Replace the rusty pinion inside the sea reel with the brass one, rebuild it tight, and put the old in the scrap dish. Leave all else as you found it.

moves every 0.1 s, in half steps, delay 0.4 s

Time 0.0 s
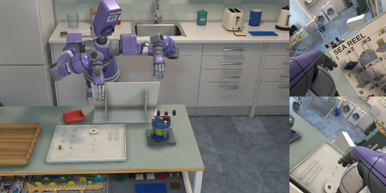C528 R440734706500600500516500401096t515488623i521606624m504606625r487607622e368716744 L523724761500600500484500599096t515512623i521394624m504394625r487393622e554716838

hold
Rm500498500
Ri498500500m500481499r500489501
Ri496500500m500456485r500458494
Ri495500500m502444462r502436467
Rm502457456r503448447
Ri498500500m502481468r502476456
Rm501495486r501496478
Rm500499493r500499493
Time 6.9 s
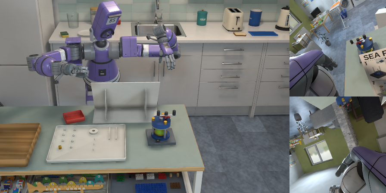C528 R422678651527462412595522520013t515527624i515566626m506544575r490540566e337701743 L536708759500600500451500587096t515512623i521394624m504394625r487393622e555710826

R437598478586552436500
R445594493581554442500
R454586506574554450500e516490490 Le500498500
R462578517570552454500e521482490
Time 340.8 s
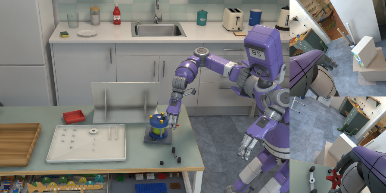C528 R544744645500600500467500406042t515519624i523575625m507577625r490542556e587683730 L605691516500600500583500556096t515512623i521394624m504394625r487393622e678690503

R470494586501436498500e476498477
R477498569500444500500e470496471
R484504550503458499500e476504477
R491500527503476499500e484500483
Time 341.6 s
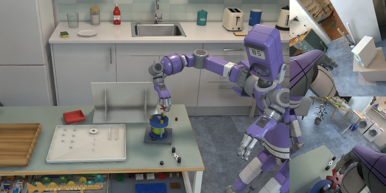C528 R533739677500600499539499408042t515519624i523575625m507577625r490542556e586686729 L605691516500600500583500556096t515512623i521394624m504394625r487393622e677690503

hold
R500510500502500501500
R500520500
R500526500502500501500
R498522499
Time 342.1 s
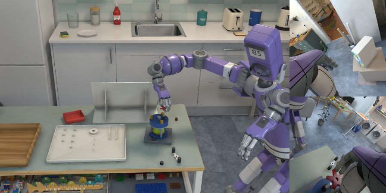C528 R533739677501600499541499409042t515519624i523575625m507577625r490542556e585686728 L605691516500600500583500556096t515512623i521394624m504394625r487393622e677690503

hold
hold
hold
hold
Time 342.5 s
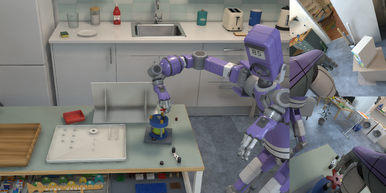C528 R532742677500600500541500409042t515519624i523575625m507577625r490542556e585687728 L605691516500600500583500556096t515512623i521394624m504394625r487393622e677690503

hold
R501504503
R501506503
R502508501
R500506500
R501504498
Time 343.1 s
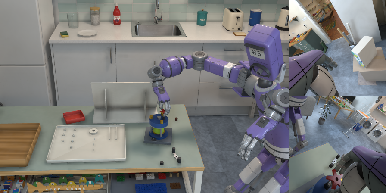C528 R532744677500600500541500409042t515519624i523575625m507577625r490542556e584688727 L605691516500600500583500556096t515512623i521394624m504394625r487393622e677690503

R499502497
R500506500
R499508502
R499510502
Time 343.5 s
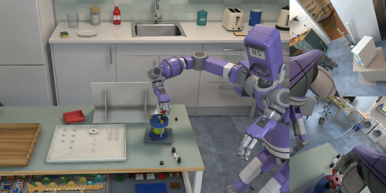C528 R532745678500600500541500409042t515519624i523575625m507577625r490542556e585688728 L605691516500600500583500556096t515512623i521394624m504394625r487393622e677690503

R500508500
R500508500
R500508500
R500510500
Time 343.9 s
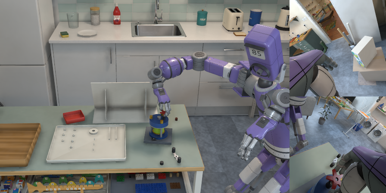C528 R532746678500600500541500409042t515519624i523575625m507577625r490542556e584689728 L605691516500600500583500556096t515512623i521394624m504394625r487393622e677690503

R500510500
R500510500
R500508500
R500506500
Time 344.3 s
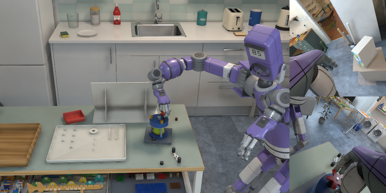C528 R532748678500600500541500409042t515519624i523575625m507577625r490542556e584689727 L605691516500600500583500556096t515512623i521394624m504394625r487393622e677690503

Rt502512498i500496499m499494498r500501499
R500500500
hold
hold
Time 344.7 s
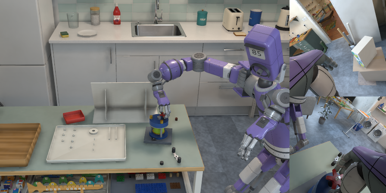C528 R532750678500600500541500409042t515519624i523575625m507577625r490542556e584690727 L605691516500600500583500556096t515512623i521394624m504394625r487393622e677690503

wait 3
R502500501500524500500
R502502501500550500500
R502502501499574502500
R502502501499586502500
R502502501500594500500
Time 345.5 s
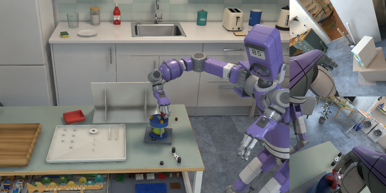C528 R532750677500600500541500409043t516518624i523575625m506577625r490543555e584690727 L605691516500600500583500556096t515512623i521394624m504394625r487393622e677690503

R502502501500596500500t500511498i500496500
R502502501498594499500
R502502501497586501500
R500502500497560501500e521496513
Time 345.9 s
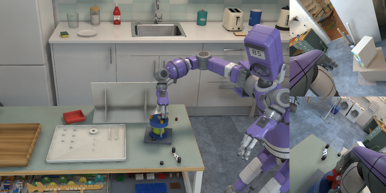C528 R533750678500600501495501400043t516519624i523575625m506577625r490543555e594690736 L605691516500600500583500556096t515512623i521394624m504394625r487393622e677690503

R498500499499528502500
R498500499500508500500
hold
Rt500511499
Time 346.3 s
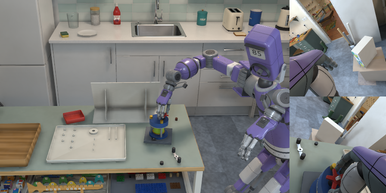C528 R533750678500600500436500423042t516519624i523575625m506577625r490543555e604690743 L605691516500600500583500556096t515512623i521394624m504394625r487393622e677690503

Rt500505500i500499500m500497500
R499500502t500499500i500501500m500501500
R499498502
Rt500498500i500502500m500502500
R496498500t500498500i500502500m500502500
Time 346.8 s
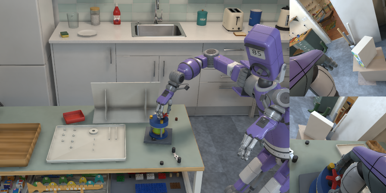C528 R533750677500600500427500432043t515518624i523575625m506577625r490543555e605690743 L605691516500600500583500556096t515512623i521394624m504394625r487393622e677690503

R493500501t500496500i500504500m500504500
R486500502t500491500i500510500m500509500r500498504
R478500504t500487500i500513500m500511500r500499505
R473500500t500490500m500508500r500499505
R474500494r500499506
R480500486r500499505
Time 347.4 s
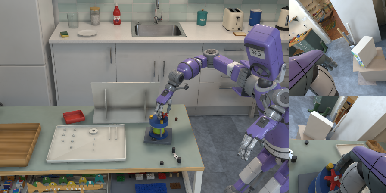C528 R532750678500600500427500432050t515515624i523578625m506580625r490543555e605690743 L605691516500600500583500556096t515512623i521394624m504394625r487393622e677690503

R490500484r500499505
R498500486
R507500490
R513500491
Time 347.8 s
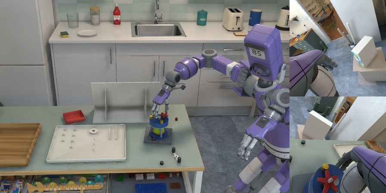C528 R527750678500600500427500432073t515503624i523590625m506591625r490541561e601689741 L605691516500600500583500556096t515512623i521394624m504394625r487393622e677690503

R518500487
R517500479t502500500
R514500471
R505500467
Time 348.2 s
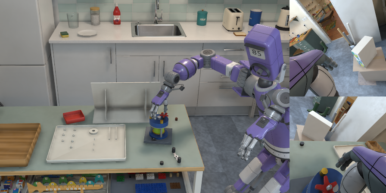C528 R526750675500600500427500432073t515502624i523591625m506591625r490540566e599689740 L605691516500600500583500556096t515512623i521394624m504394625r487393622e677690503

R496500464t503501500e475490483
R484500470t504502501
R474500476t503504501
R469500487
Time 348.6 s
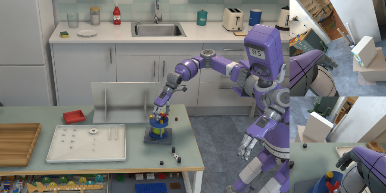C528 R530750671500600500427500432074t513502624i523591625m506591625r490540566e599689740 L605691516500600500583500556096t515512623i521394624m504394625r487393622e677690503

R465500498t500506501
R466500510
R472502520t498505500
R481502529t496504500
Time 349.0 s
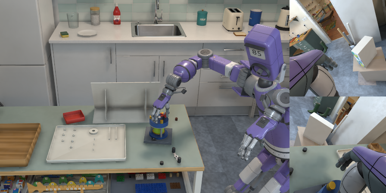C528 R527750665500600500427500432076t517499624i523591625m506591625r490540566e594688736 L605691516500600500583500556096t515512623i521394624m504394625r487393622e677690503

R489500535
R502500537t494499499
R512500533t495496499
R525502526t496494499
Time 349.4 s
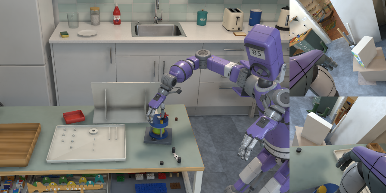C528 R521750666500600500427500432071t520505625i523591625m506591625r490540566e591688734 L605691516500600500583500556096t515512623i521394624m504394625r487393622e677690503

R532502516t497492500
R535502506t499492500
R534500495t501493500
R530500481t503495500
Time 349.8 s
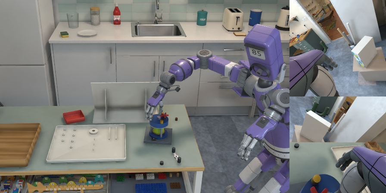C528 R520750673500600500427500432066t515510624i523591625m506591625r490540566e594689736 L605691516500600500583500556096t515512623i521394624m504394625r487393622e677690503

R522500473t504496500
R512500468t505498500
R502500465t506500500e481490488
R490500466t506502500
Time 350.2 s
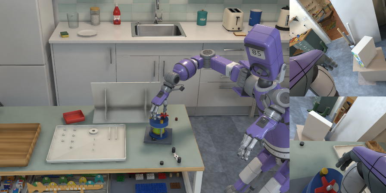C528 R526750675500600500427500432072t511504624i523591625m506591625r490540566e599689740 L605691516500600500583500556096t515512623i521394624m504394625r487393622e677690503

R479498471t505504500
R471500481t503506500
R466500492
R465498503t499505500
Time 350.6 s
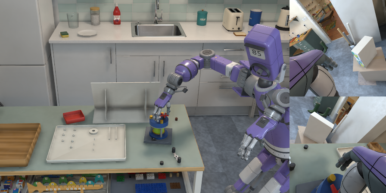C528 R530750669500600500427500432078t513498624i523591625m506591625r490540566e597689739 L605691516500600500583500556096t515512623i521394624m504394625r487393622e677690503

R466500514t498504501
R476500526t496504501
R486502533t495503501
R495502536t493500500
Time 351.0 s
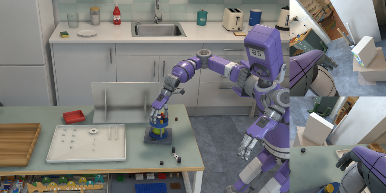C528 R525750664500600500427500432075t519501624i523591625m506591625r490540566e592688735 L605691516500600500583500556096t515512623i521394624m504394625r487393622e677690503

R507502535
R519500530t495496499
R529500523t497494499
R533500510t498493499
